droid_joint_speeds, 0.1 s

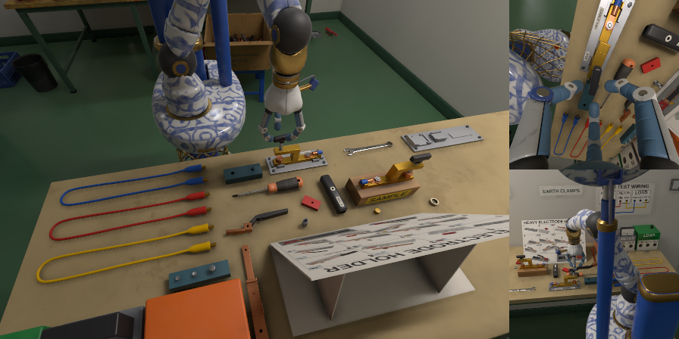R joints -98 24 -73 113 26 62 23, 364 238 141, 1 0 -100, 99 -16 1, 38, tips 0 -27 147, 23 13 146, -23 14 146. Torso joints 450. Base. Camera 812 67 583, -61 14 -78, 22 98 1

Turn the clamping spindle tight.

[0.41, -0.23, 0.57, -0.16, -0.34, 0.00, -1.90, 0.73, 0.000, 0.000, 0.000, 0.000, 0.000, 0.000, 0.000, 0.000, 0.000, -0.006, 0.000, 0.000, 0.00]
